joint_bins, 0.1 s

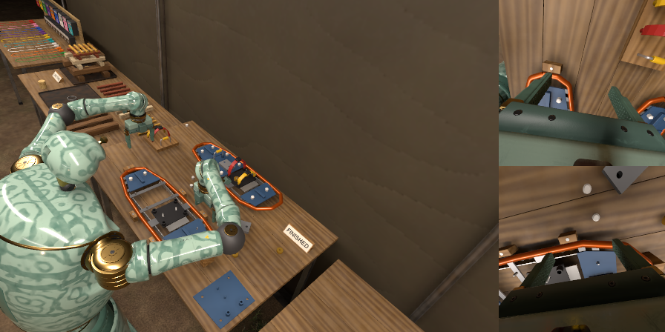R joints 105 34 -86 100 -128 116 34, 532 -147 900, 0 -1 -100, -13 -99 1, 104. L joints 116 53 -93 86 137 -120 -23, 572 339 952, 0 0 -100, 99 -13 0, 102. Torso joints 204. Base. Camera -77 -744 1829, 64 45 -62, 65 -75 12

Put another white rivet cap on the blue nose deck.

127 130 126 121 128 125 120 241 128 128 128 128 128 128 128 237 128 128 128 128
